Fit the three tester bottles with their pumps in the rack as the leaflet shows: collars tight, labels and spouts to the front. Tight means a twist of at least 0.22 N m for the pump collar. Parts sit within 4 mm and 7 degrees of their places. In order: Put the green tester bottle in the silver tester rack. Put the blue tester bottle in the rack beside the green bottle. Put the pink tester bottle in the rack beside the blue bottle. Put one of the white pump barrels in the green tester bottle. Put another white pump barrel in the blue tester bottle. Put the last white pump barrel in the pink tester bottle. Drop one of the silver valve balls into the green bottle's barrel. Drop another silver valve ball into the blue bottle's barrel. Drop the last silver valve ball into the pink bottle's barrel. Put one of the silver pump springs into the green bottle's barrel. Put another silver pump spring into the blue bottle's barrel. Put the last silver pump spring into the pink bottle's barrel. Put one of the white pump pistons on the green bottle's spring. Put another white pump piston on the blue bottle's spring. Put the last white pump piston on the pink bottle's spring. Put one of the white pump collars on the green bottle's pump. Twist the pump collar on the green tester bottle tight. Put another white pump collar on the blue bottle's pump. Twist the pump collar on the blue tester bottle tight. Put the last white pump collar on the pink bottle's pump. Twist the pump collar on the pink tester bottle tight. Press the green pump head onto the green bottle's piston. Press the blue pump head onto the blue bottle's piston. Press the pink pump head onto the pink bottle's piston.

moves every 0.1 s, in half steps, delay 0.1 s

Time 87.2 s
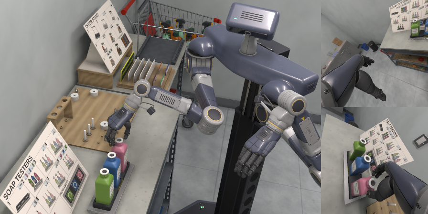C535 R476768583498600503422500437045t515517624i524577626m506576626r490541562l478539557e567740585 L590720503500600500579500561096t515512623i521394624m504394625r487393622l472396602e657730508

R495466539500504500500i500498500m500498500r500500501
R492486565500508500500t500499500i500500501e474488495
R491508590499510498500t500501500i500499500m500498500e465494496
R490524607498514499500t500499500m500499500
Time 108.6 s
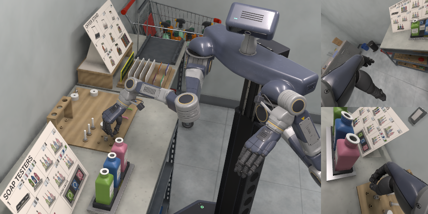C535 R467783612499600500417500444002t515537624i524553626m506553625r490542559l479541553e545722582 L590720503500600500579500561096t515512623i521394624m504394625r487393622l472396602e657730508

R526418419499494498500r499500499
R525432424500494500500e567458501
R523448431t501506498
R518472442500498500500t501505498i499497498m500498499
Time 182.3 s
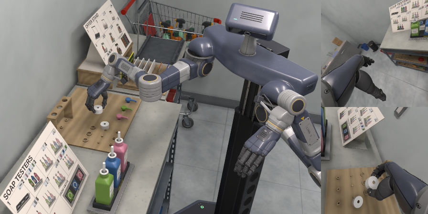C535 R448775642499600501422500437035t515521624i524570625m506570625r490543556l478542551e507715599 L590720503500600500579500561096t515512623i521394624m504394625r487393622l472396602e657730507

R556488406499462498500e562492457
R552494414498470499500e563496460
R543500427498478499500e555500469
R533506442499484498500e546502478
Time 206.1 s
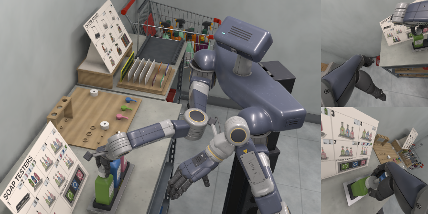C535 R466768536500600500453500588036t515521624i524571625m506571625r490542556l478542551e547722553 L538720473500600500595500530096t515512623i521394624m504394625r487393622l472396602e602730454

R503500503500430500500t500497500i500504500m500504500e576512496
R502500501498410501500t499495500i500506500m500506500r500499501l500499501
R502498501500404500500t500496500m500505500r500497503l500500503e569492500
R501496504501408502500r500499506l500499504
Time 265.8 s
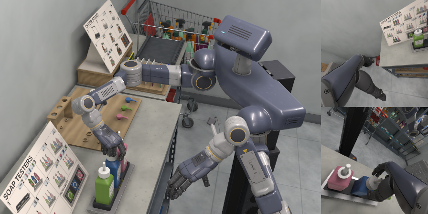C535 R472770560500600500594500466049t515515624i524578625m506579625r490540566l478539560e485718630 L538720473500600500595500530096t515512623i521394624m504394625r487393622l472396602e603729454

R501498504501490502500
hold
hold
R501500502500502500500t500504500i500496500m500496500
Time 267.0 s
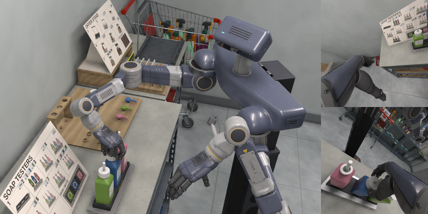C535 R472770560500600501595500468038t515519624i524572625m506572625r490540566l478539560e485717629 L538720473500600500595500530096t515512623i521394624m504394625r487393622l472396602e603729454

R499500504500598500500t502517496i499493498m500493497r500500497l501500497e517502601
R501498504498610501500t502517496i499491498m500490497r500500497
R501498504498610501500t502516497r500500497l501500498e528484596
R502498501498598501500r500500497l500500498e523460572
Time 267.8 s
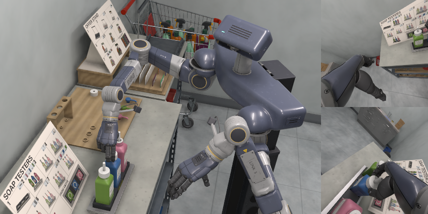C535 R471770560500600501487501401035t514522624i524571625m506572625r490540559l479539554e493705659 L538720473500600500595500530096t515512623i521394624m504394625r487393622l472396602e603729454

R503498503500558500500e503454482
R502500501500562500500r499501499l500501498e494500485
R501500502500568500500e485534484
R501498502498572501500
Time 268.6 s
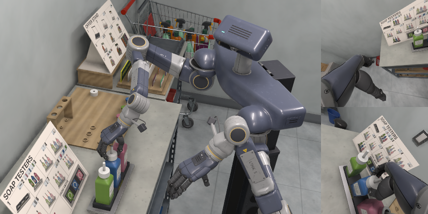C535 R471770560500600499407500464035t514522624i524572625m506572625r490542556l478542551e489698646 L538720473500600500595500530096t515512623i521394624m504394625r487393622l472396602e603729454

R501500502502612499500
R501500504502612501500e495520391
R504502507502612499500e509482397
R504500507502612499500e521458402
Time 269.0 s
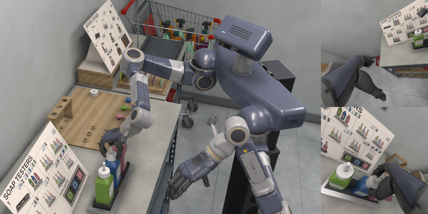C535 R471770560499600499411500545035t514522624i524572625m505572625r490542556l478542551e486702623 L538720473500600500595500530096t515512623i521394624m504394625r487393622l472396602e603729454

R504500505502602499500e525462415
R503500503501578498500e518482442
R501498504499550498500
R501498504500524500500
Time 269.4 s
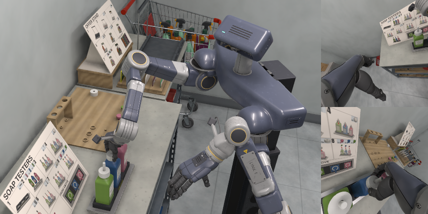C535 R471770560500600500465500594035t514522624i524572625m505572625r490542556l478542551e490694607 L538720473500600500595500530096t515512623i521394624m504394625r487393622l472396602e603729454

hold
hold
hold
hold
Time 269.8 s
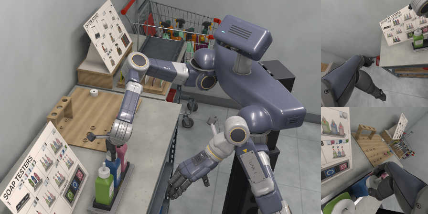C535 R471770560500600500475500597035t514522624i524572625m505572625r490542556l478542551e490695605 L538720473500600500595500530096t515512623i521394624m504394625r487393622l472396602e603729454

R503500503500498500500t501509499i499495499m500495499
R501500504500492500500t500501500i500499500m500499500
R501498504500476500500t500499500i500501500m500501500
R501498502500456500500t500498500i500503500m500503500
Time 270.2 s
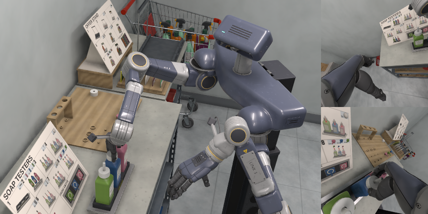C535 R471770560500600500472500596036t514521624i524572625m505572625r490542556l478542551e490695606 L538720473500600500595500530096t515512623i521394624m504394625r487393622l472396602e603729454

R501500502500430500500t500497500i500504500m500504500e500472529
R501500502500412500500t500495500i500505500m500506500r500499502l500499501
R501498504500404500500i500504500r500500504l500499503e501466558
R501498504500402500500m501502500r500499503l500498503e495486576
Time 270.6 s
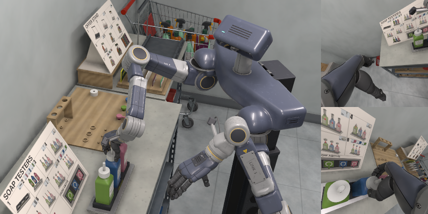C535 R471770560500600500429500571044t515517624i524576625m505577625r490542557l478542551e490690612 L538720473500600500595500530096t515512623i521394624m504394625r487393622l472396602e603729454

R501498504500402500500r500499506l501498506
R502500501498404501500i500501500l501499503
R502500501498404501500r500500504l500500503e503512601
R502498501500404500500r500500502l500500502
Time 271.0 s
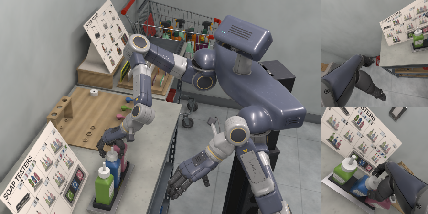C535 R471770560500600500400500503049t515515624i524578625m506579625r490540563l478539557e490687631 L538720473500600500595500530096t515512623i521394624m504394625r487393622l472396602e603729454

R501498502499410498500r500500502l501499502
R501500502499418498500l501500501e512532582
R501500502498426499500l501500501
R499498502498434499500l500500501
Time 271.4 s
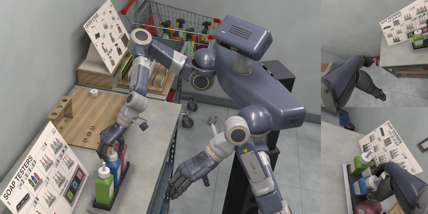C535 R472770560500600501422501438049t515514624i524579625m506579625r490540566l479539559e492692650 L538720473500600500595500530096t515512623i521394624m504394625r487393622l472396602e603729454

R499498502498438501500
R500498500498440501500
R501500502500444500500
R501500504500454500500
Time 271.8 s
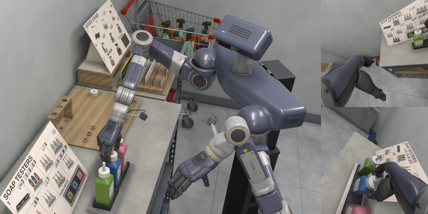C535 R471770560500600500460500408049t515514624i524579625m506579625r490540566l479539560e494698659 L538720473500600500595500530096t515512623i521394624m504394625r487393622l472396602e603730454

R501500502500474500500
R502500501
hold
hold
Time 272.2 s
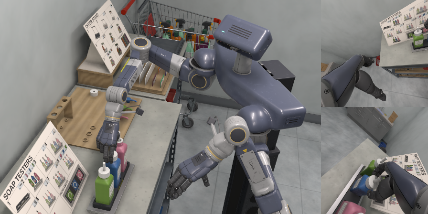C535 R471770560500600500481500402049t515514624i524579625m506579625r490540566l479539560e493705660 L538720473500600500595500530096t515512623i521394624m504394625r487393622l472396602e603729454

R501498502500502500500t500505500i500495500m500495500
R501498502500504500500
R502500501498506501500t500505500i500495500m500495500
R502500501498506501500t500504500i500495500m500495500
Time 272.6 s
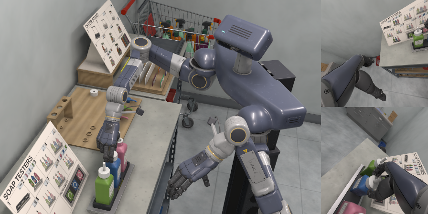C535 R471770560500600500479500402042t515518624i524575625m506575625r490540566l479539560e493705660 L538720473500600500595500530096t515512623i521394624m504394625r487393622l472396602e603729454

R501498502501506502500t500504500i500495500m500495500
R502498501500508500500t500499500i500495500m500498500
R502500501500522500500t500504499i500499500m500498499e502468491
R501500504500538500500t501512498i499497499m500496498r500500498l500500498
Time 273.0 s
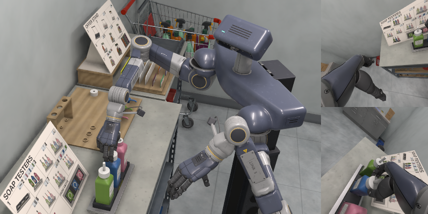C535 R471770560500600500474500403037t515519625i524571626m506571626r490540566l479539560e493703660 L538720473500600500595500530096t515512623i521394624m504394625r487393622l472396602e603729454

R503500503500550500500t502519496i499495498m500493497r500500497l501500497e499470484
R502500501500560500500i499493498e491508484
R501498502500566500500t502517496i499491498m500491497r500500497l501501497e485522477
R501498502500570500500r500500497
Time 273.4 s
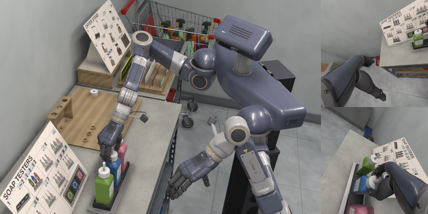C535 R471770560500600500441500419035t514522624i524571625m506571625r490540563l479539557e493698657 L538720473500600500595500530096t515512623i521394624m504394625r487393622l472396602e603729454

R501498502500574500500m499491498l500500498
R500498500498576501500t503517497r500500497l500500498e480496433
R502498499501570502500
R502498501501562502500r500501497l500501498
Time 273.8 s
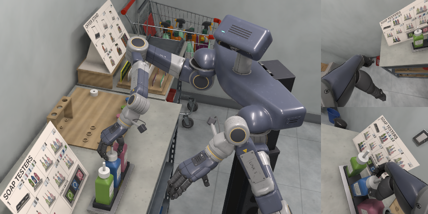C535 R471770560500600500408500462035t514522624i524571625m506571625r490540560l479540554e489699647 L538720473500600500595500530096t515512623i521394624m504394625r487393622l472396602e603729454

R501498504500550500500
R501498504500538500500
R501500504500524500500t502517496r500501499l500501499e496500474
hold
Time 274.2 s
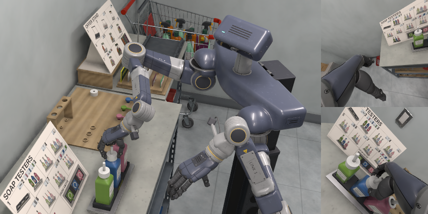C535 R471770560499600500400499500035t515522624i524571625m506571625r490541557l479541552e487701636 L538720473500600500595500530096t515512623i521394624m504394625r487393622l472396602e603729454

hold
R502498501500510500500r499501499
R501498502500520500500
R501498502500520500500
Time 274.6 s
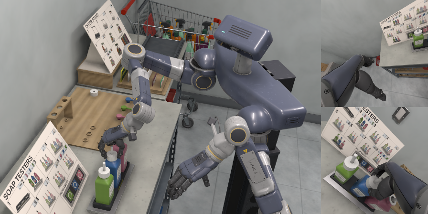C535 R471770560500600500400500507034t515522624i524571625m506571625r490542557l478541551e486700634 L538720473500600500595500530096t515512623i521394624m504394625r487393622l472396602e603729454

R502498501500518500500
hold
hold
hold
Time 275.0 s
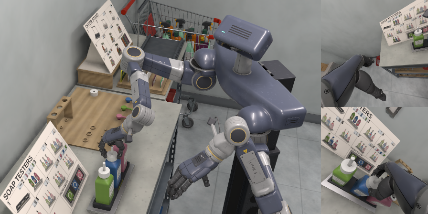C535 R471770560500600500402500519034t514522624i524571625m506571625r490542556l478542551e486701630 L538720473500600500595500530096t515512623i521394624m504394625r487393622l472396602e603729454

R501500504500510500500
R501500504500520500500e500498479
R501498502500522500500
R501498502500518500500
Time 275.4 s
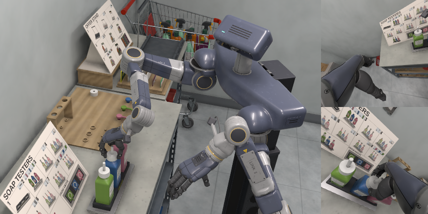C535 R471770560500600500404500526034t514522624i524571625m506571625r490542556l478542551e486701628 L538720473500600500595500530096t515512623i521394624m504394625r487393622l472396602e603729454

R503498503500510500500
Rt505517496m500491497
hold
hold
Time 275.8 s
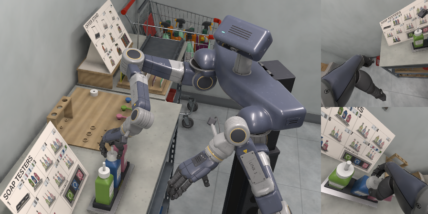C535 R471770560500600500406500534034t513522624i524571625m506571625r490542556l478542551e486702626 L538720473500600500595500530096t515512623i521394624m504394625r487393622l472396602e603729454

R501498502501510502500
R501498502500520500500
R501498502500522500500
R501498504498520501500t507517496
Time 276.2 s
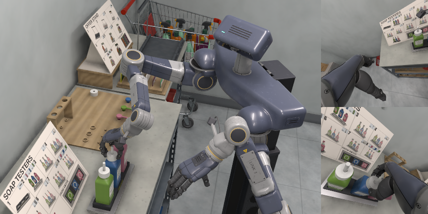C535 R471770560500600500409500541034t513521624i524571625m506571625r490542556l478542551e486702624 L538720473500600500595500530096t515512623i521394624m504394625r487393622l472396602e603729454

R503498503500512500500
hold
Rt509518496
hold
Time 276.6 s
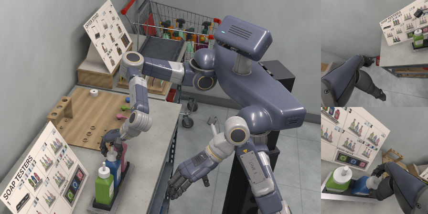C535 R471770560500600500412500548034t512521624i524571625m506571625r490542556l478542551e486703622 L538720473500600500595500530096t515512623i521394624m504394625r487393622l472396602e603729454

R501498504498500501500t507513498i498494499m500493498
R501498504498492501500t502505500i499498500m500498500
R501498504500484500500t500499500i500501500m500501500
R501500502500484500500t499498500i500502500m500502500
R501500502500486500500t499497500i500503500m500503500e501490510
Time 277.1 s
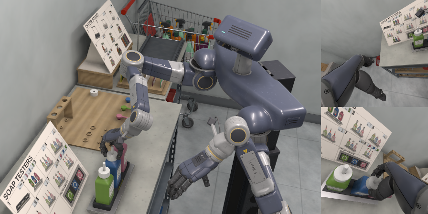C535 R471770560500600500409500542037t512520624i524572625m506572626r490542556l478542551e486703624 L538720473500600500595500530096t515512623i521394624m504394625r487393622l472396602e603729454

Rt500496500i500504500m500504500
Rt501493500i500508500m500508500r500499502l500499502
Rt502494500r500498506l501498505
Rt502497500r500500505l500499504
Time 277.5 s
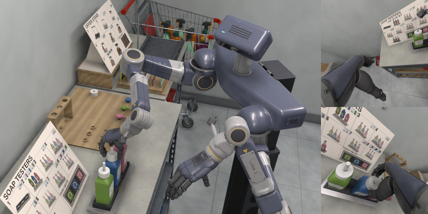C535 R471770560500600500407500536047t512515624i524577625m506577626r490542557l478541552e486702625 L538720473500600500595500530096t515512623i521394624m504394625r487393622l472396602e603729454

Rt502499500r500500503
Rr500500502l500500502
R503494503r500500502
R502466501r500500502
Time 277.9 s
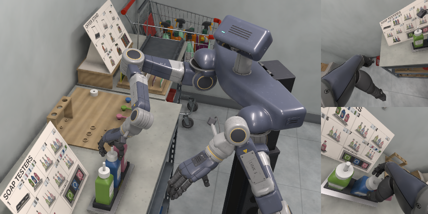C535 R471770560500600500407500537054t514512624i524581625m506581626r490541562l478540556e486702625 L538720473500600500595500530096t515512623i521394624m504394625r487393622l472396602e603729454

R501438502r500500502l501500502
R501430504
R502434508e509464508
R498450521r500499501l500499501
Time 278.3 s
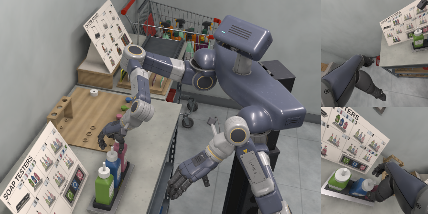C535 R471759560500600500407500537054t515512624i524581625m506581626r490541565l479540559e487697627 L538720473500600500595500530096t515512623i521394624m504394625r487393622l472396602e603729454

R492466542
R482480574500502500500
R476492601500504500500e518488597
R475500614500506500500e525498607
